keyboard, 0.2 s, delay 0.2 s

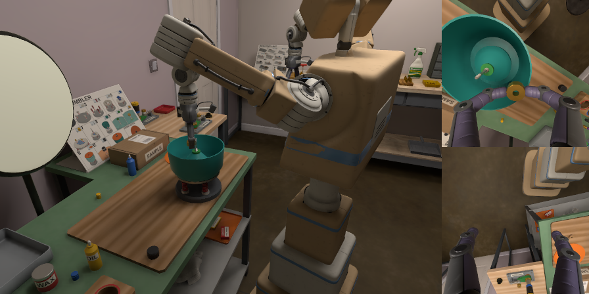R 323 339 1287, 0 100 0, -62 0 -79, 126, tips 0 -74 146, 0 74 147. L -104 406 833, 0 100 0, 16 0 -99, 24, tips 0 21 130, 0 -19 131. Base. Camera 1495, -1 45 90, 100 1 0

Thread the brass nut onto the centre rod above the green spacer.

L> d3 r2 w24 q5 x15
